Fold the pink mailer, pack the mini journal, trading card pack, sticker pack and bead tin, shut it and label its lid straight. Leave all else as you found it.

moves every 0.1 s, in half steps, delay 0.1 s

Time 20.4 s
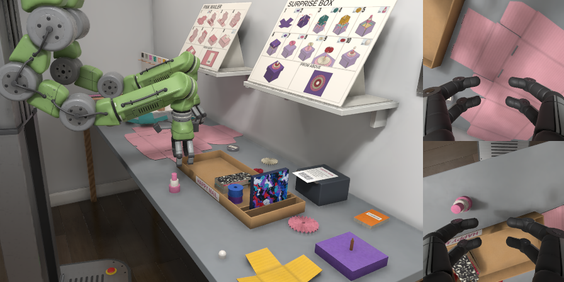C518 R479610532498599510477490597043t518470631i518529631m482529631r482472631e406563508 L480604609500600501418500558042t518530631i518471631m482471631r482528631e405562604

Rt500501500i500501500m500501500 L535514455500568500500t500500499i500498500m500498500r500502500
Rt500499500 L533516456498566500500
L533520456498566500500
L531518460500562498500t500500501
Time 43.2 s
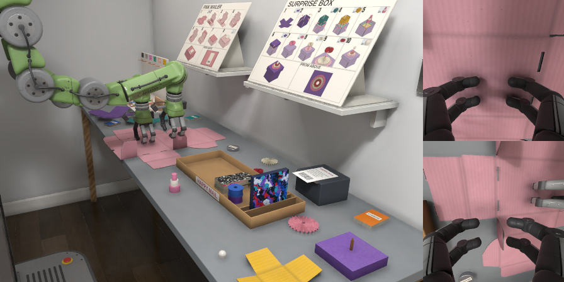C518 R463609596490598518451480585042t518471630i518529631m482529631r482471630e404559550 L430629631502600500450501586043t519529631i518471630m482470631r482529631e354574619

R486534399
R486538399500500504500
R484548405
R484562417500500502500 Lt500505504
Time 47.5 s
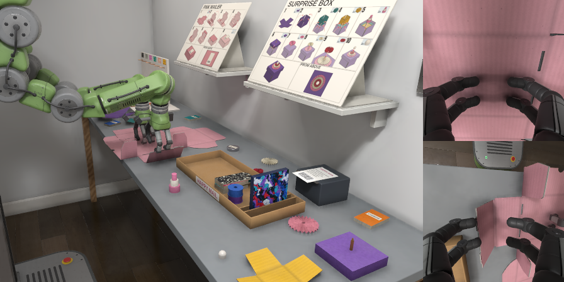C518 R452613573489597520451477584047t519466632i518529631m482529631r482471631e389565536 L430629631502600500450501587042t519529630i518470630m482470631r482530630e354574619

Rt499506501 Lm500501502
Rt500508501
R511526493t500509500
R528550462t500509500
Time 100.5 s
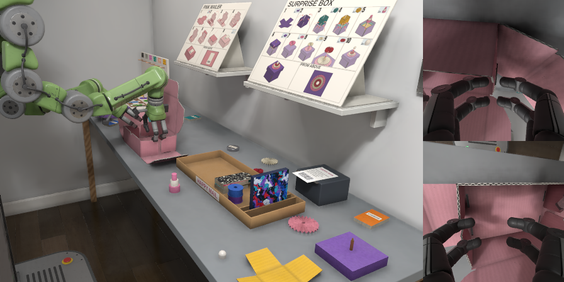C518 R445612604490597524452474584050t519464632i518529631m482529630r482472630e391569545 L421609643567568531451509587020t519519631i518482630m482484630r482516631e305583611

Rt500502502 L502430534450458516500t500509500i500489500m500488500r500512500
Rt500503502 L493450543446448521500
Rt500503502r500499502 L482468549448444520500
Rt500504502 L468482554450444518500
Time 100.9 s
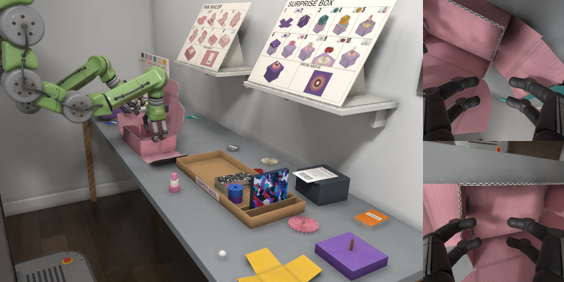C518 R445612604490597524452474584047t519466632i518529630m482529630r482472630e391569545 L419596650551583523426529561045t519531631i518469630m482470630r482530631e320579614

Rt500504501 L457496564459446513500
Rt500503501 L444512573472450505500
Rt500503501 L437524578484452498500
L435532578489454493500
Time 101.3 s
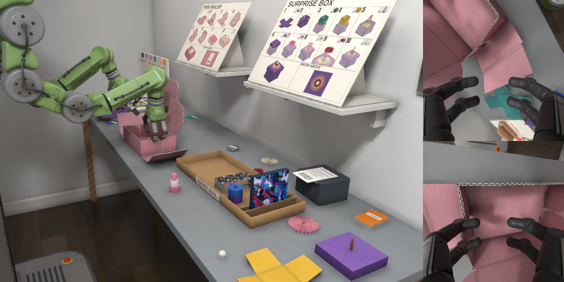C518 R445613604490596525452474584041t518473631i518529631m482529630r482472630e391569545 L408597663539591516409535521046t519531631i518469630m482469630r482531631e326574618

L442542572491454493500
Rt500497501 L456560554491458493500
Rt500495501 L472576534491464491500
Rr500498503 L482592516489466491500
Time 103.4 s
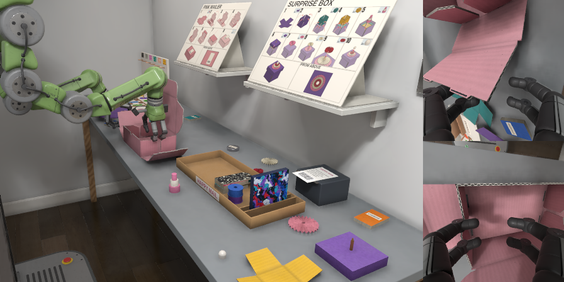C518 R445612604490596525452474584043t518470631i518529630m482529630r482471631e390569545 L401616667547584528420554472046t519531631i518469630m482469630r482531631e309579608

Rr500499501 L546484444514504480500
L546484448514510482500i500501501
L547484452514514486500
L547486454513518494500
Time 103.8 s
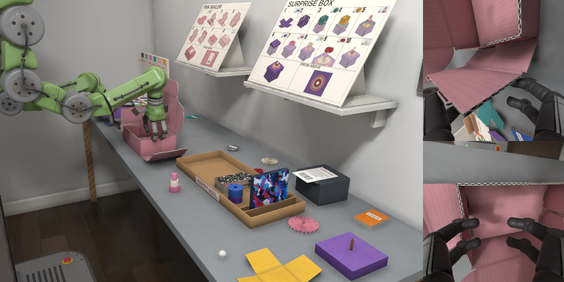C518 R445612604490596525452474584043t519471631i518529631m482529630r482471631e390569545 L410611655558574533427566480046t519531631i518469630m482469630r482531631e304579608

Rr500500502 L545492458514522502500
Rt500497502 L541496471526532511500
L534500482537542520500i500499500
L531504488541548523500i500498500
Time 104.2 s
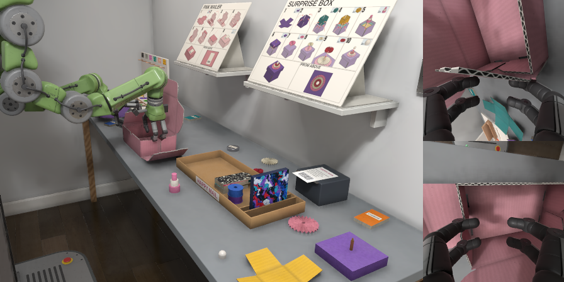C518 R445612604490596525452474584043t519471631i518529630m482529630r482471631e390569545 L418608647563570532425567501044t519531631i518470631m482469630r482531631e306580610

L531508490541550525500
L529514488542552527500i500497501
L527518489542552527500
L525528491542550527500i500497502
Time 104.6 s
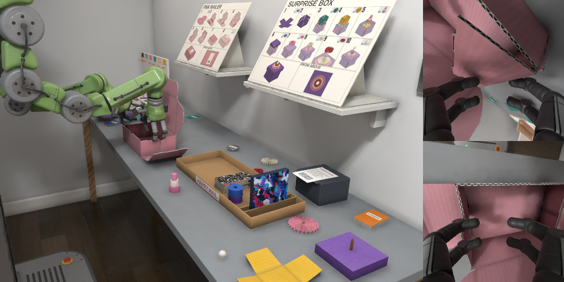C518 R445612604490596525452474584043t518471631i518529631m482529630r482472631e390569545 L424609645562571531424547545045t519531631i518470630m482469630r482531631e312581612

L521534491542548529500
L519540492544548529500
L517542494541544525500
Rr500498503 L512528499526528517500
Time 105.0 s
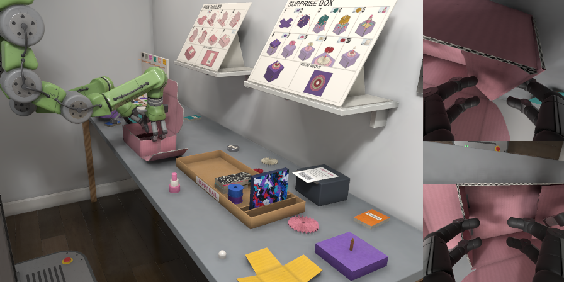C518 R445612604490596525452474584042t518471631i518529631m482529630r482472631e390569545 L428614643559574532440514579048t519531631i518467631m482469630r482531631e317581613

L506512501i500501500
Rr500497503 Li500502500
L502504502500500500500
Rr500497502 Li500503500
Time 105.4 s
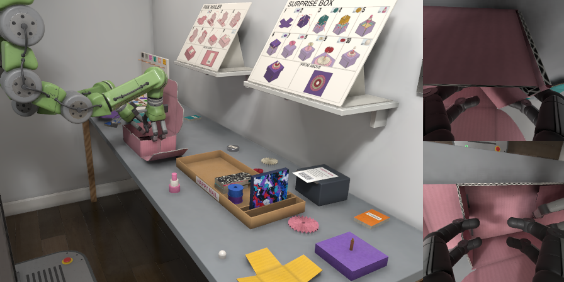C518 R445612604490596525452474584042t518471631i518529630m482529630r482472631e390569545 L429618642558574533450500587048t519531631i518467631m482469630r482531631e318582613

Rt501496502
Lt500496500i500501500m500503500r500497500
L501506506501500496500t500490500m500508500r500492500
L497508510503500494500t500487500m500512500r500499500
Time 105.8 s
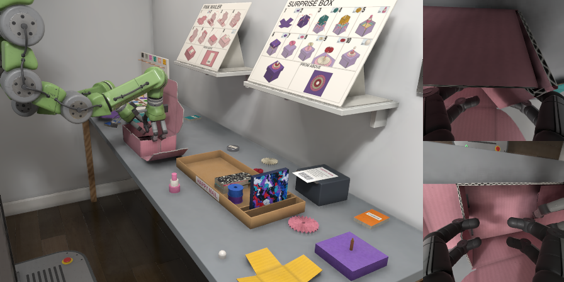C518 R445612604490596525452474584043t519471631i518529630m482529630r482471631e390569545 L429618642558574533450500587046t519530631i518468631m482470630r482531631e318582613

Rt500497502 L497508512503500492500t500501500m500512500r500502500
L499508512503500492500m500512500r500504500
Rr500499502 L497510512503500490500t500502498i500508498m500503498r500493498
L497508512505500491500t500491495i500519493m500510492r500480492
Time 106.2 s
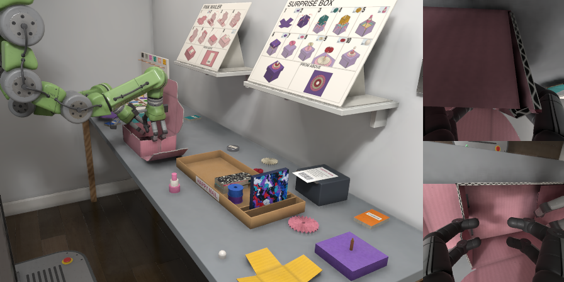C518 R445612604490596525452474584043t519471630i518529630m482529630r482471631e390569545 L428619644562570534450501587044t519526631i518466632m482483631r482530631e314582612

L499508510503500496500t500483492i500528487m500519486r500472486
L501506508t500485493i500526487m500521486r500476487
Lt500487495i500518491m500520488r500483492
Rr500500501 L502504502t500492499i500509498m500519490r500484494
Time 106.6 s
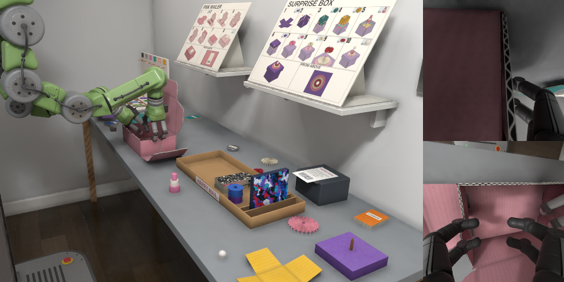C518 R445613604490596525452474584043t518471630i518529631m482529630r482471631e390569545 L428620646565567536451501587007t519512624i518489622m482489625r482511623e312583612

hold
L504508501i500510496m500520488r500484492
L504510503502498502500t500493496i500511494m500520486r500484490
Rr500500502 L504512503i500510494r500485490
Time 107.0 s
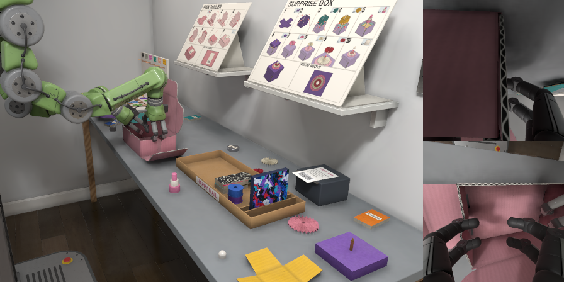C518 R445612604490596525452474584043t518471630i518529630m482529630r482471631e391569545 L427619646565567536451501587006t519511626i518489625m482489628r482511626e311583612

Rt500498503 Lt499494496i500509495m500518487r500486491
Rr500500502 Lt499495497i500508496m500518488r500486492
Rr500500502 Lm500517488r500487492
Li500507497m500517489
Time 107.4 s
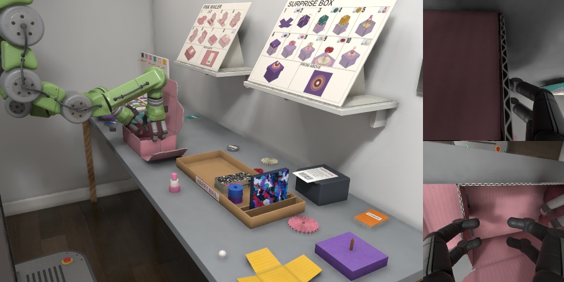C518 R445612604490596525452473584042t518472631i518529630m482529630r482472631e391569545 L427619646565567537450500587006t518511626i518489624m482489628r482511626e312583612

Rt500496502
Rr500498502 Lt500496498i500506498r500487493
Rt501495502 Lm500516490r500488493
hold
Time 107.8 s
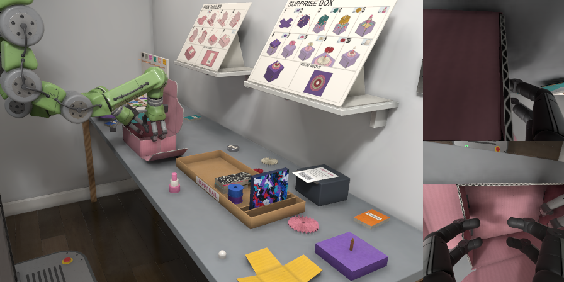C518 R445613604490596525452473584042t518472630i518529631m482529630r482473631e391569545 L427619646565567537450500587006t518511626i518489624m482489628r482511626e312583612

Rr500497502 L504514503502500502500i500505498
L504518501504500503500
Rr500497502 L504526501505500505500t501497498m500515490
Rt500497503r500497502 L502536502505500507500
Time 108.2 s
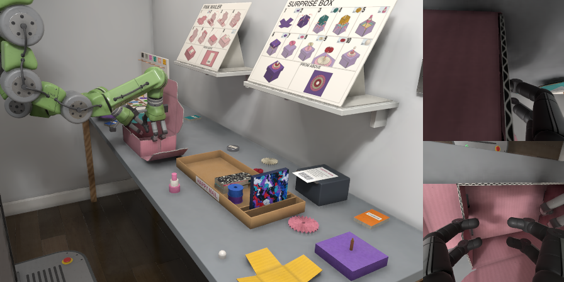C518 R445612604490596525452473583043t519471630i518529631m482529630r482472631e390569545 L427619646565566538450498587006t518511626i518489624m482489628r482511626e312583612

Rr500497502 L500544502505500507500i500506498m500515492r500488495
Rr500497502 L498550502505500507500t500495498i500507497m500515491r500486493
L496552500505500507500i500508496m500516491r500485493
L494556503505500507500t500494498r500484492
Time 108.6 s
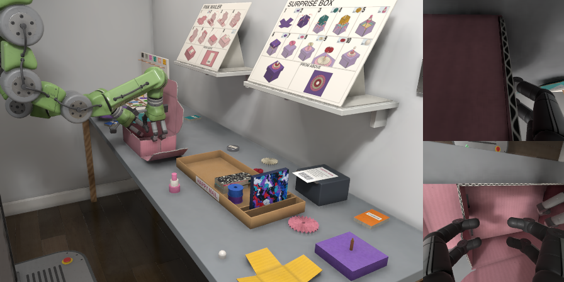C518 R445612604490596525452473583042t518471631i518529630m482529630r482471631e391569545 L428621646563566541450495586006t519511625i518489624m482490626r482512626e312583612

L494556503505500505500m500516491
hold
L494554503504500503500
Rt501496502
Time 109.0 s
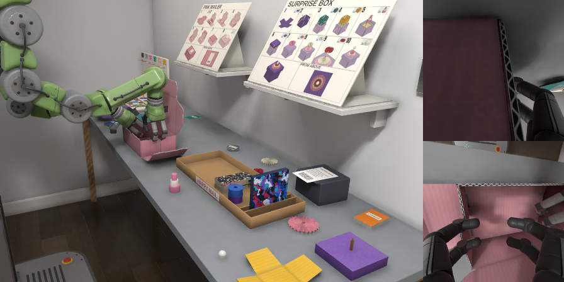C518 R445612604490596525451473583042t518472631i518529631m482529630r482471631e391569545 L428622646562567541450493587006t519511626i518489624m482490626r482513626e314583612

hold
R498528500t501494502i500501500m500502500r500497501 L496548502m500515492r500484492
R500516502r500497501 L496544502504500500500
R504498501507500507500
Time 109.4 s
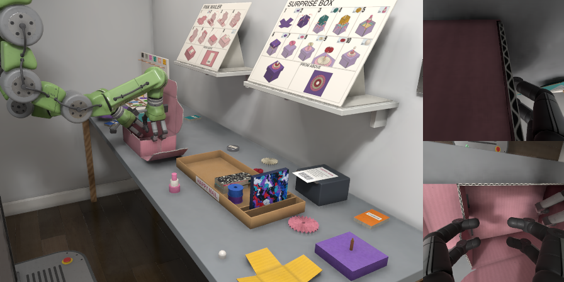C518 R445612604490596525452473583043t519471630i518530631m482529630r482469631e391569545 L428622646561568541451492587006t519511626i518489624m482491626r482513626e314583612

R512476499508500501500i500501500 L496542502
R516468498508500499500e501486494 Le490506499
Rt499502499r500502499
Rt499503498
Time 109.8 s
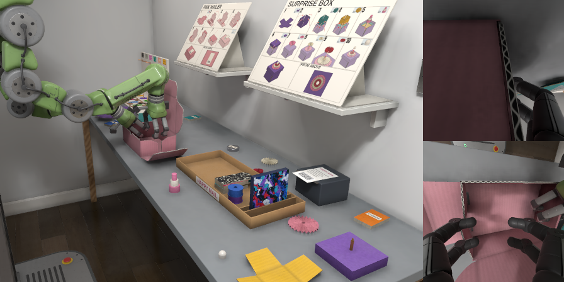C518 R446608604489595528451470582049t519466632i518531631m482531630r482467632e391567545 L428622646561568541451492587006t519511626i518489624m482491626r482513626e313583612

R504502503
Rr500501499
R508504485496500502500
R517506456491500505500
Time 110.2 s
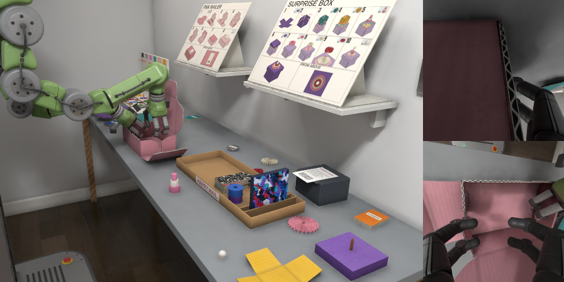C518 R446607604489595529452469582046t518469631i518531631m482531630r482469631e392567545 L428622646561568541451492587006t519511626i518489624m482491626r482513626e313583612

R520524453488500503500
R519552472488500499500
R506558503
R492538531
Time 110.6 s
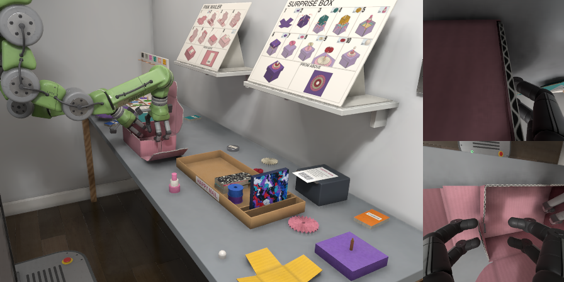C518 R449612596487597522452474584046t518469630i518531631m482531630r482469630e393566544 L428622646561568541451492587006t519511626i518489624m482491626r482513626e313583612

R488518534
R494506519
R505486495501500496500
R513458474505500489500
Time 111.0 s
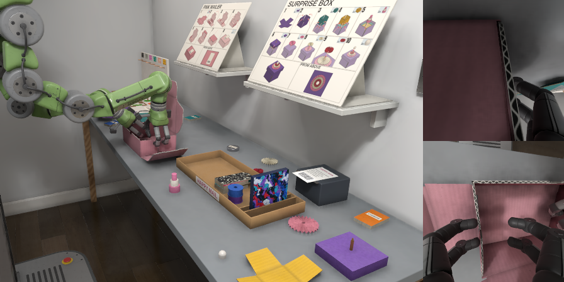C518 R447617600488597521452476584046t518469630i518531631m482531630r482469630e392568545 L428622646561568541451492587006t519511626i518489624m482491626r482513626e313583612

R519444455504520487500
R525448441499548488500
R530462432497570490500
R535472425495578491500
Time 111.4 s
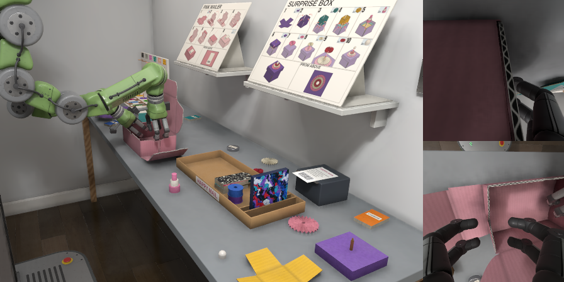C518 R451607592500597524464478590046t518469630i518531631m482531630r482469630e388568540 L428622646561568541451492587006t519511626i518489624m482491626r482513626e313583612

R536488415497578494500
R537502405500576500500
R535516395504572501500
R535524393504572501500
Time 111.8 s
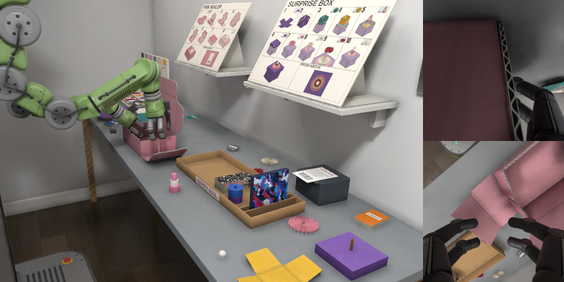C518 R458603573516597519516479596046t518469630i518531631m482531630r482469630e383571535 L428622646561568541451492587006t519511626i518489624m482491626r482513626e313583612

R529536406504566501500
R521552427504558503500
R512574448507550505500
R502590469507542505500
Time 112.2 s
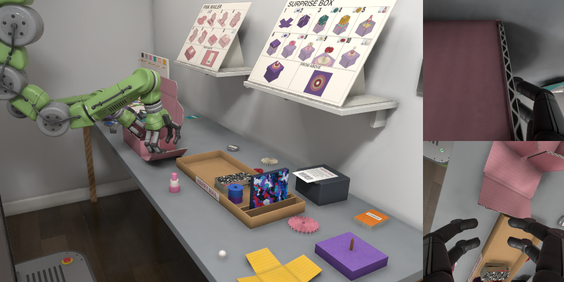C518 R463610553522597514559476577046t518469630i518531631m482531630r482469630e380575530 L428622646561568541451492587006t519511626i518489624m482491626r482513626e313583612

R499574488504528503500
R500538498
hold
hold
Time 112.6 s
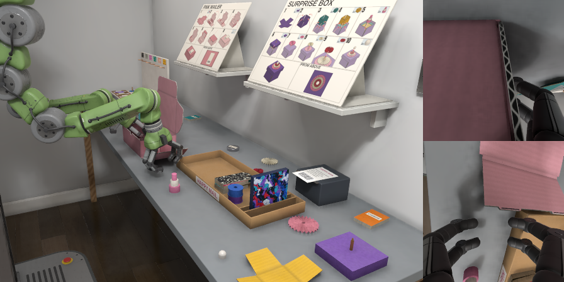C518 R463623549522597513574475562046t518469630i518531631m482531630r482469630e376580529 L428622646561568541451492587006t519511626i518489624m482491626r482513626e313583612

hold
hold
R504504503
R507504505
R507504505
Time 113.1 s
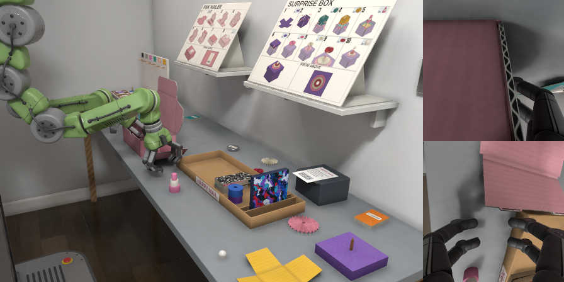C518 R463623549522597513574475562046t518469630i518531631m482531630r482469630e376580529 L428622646561568541451492587006t519511626i518489624m482491626r482513626e313583612

hold
hold
R496508521502502498500
R488510538503504496500
